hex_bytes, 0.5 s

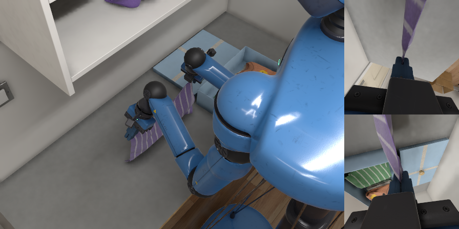R 105 1095 1035, 6 90 43, -80 -22 56, 6. L -135 1095 753, -42 90 -13, 68 22 -70, 2. Base. Camera 1333, 1 79 61, 100 -1 0

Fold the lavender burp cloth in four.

85D60788B846816803FF58699F3879784801800FFF800800800
